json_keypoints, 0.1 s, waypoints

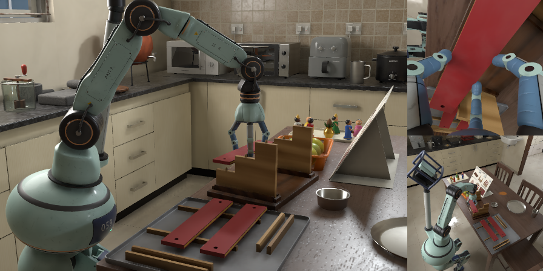R 445 179 867, 0 0 -100, 96 -29 0, 64, tips 0 -47 148, 30 21 147, -30 21 147. Base. Camera 748 -1240 1261, -29 93 -24, 95 30 -1
{"arm": {"points": [444.6, 178.8, 986.7, 404.7, 191.0, 866.5, 485.5, 166.6, 866.9], "thumb": [0.0, -47.4, 147.6], "index": [30.4, 20.6, 146.9], "middle": [-30.0, 20.8, 146.9]}, "base": [0.0, 0.0, 0.000]}

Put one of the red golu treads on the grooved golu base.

{"arm": {"points": [446.6, 178.7, 982.4, 414.4, 189.4, 862.2, 480.6, 169.5, 862.6], "thumb": [0.0, -24.0, 142.6], "index": [33.2, 7.7, 145.5], "middle": [-31.0, 6.9, 145.0]}, "base": [-0.1, 0.1, 0.000]}
